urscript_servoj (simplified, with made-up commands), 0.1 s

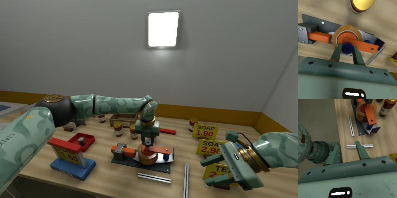R joints 114 63 -113 122 -70 49 -63, 419 -138 989, 1 71 -71, 100 0 1, 50. L joints 107 20 -106 81 -108 93 34, 549 88 940, 0 -1 -100, 3 -100 1, 32. Torso joints 290. Base. Camera 176 16 1358, 89 16 -42, 18 -98 0
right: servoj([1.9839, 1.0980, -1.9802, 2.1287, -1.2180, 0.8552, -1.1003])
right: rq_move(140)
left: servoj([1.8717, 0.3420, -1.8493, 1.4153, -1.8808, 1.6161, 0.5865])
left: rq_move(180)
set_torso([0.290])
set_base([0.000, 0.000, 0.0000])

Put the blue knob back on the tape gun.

left: servoj([1.8649, 0.3409, -1.8509, 1.4122, -1.8836, 1.6097, 0.5881])
left: rq_move(255)
set_base([0.000, 0.000, 0.0002])
